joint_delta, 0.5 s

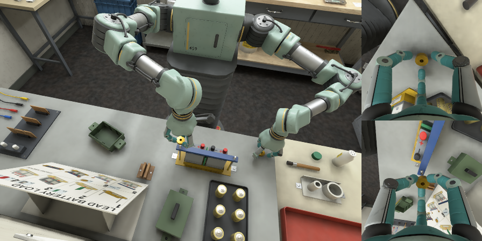R joints 110 9 -108 82 -96 94 -130, 525 -2 178, 0 0 -100, 98 -20 0, 22, tips 0 -17 146, 17 10 146, -18 10 146. L joints 72 64 -82 115 -133 103 94, 419 335 23, -1 0 -100, 25 97 0, 46, tips 0 31 146, 26 -15 146, -27 -16 146. Torso joints 368. Base. Camera 859 58 776, -56 -11 -82, -22 98 2

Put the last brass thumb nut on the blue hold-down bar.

R500500500500500500500485t500514493i482490489m520491489 L493499500498497492502495t500495500i496502500m503502500 B500500500
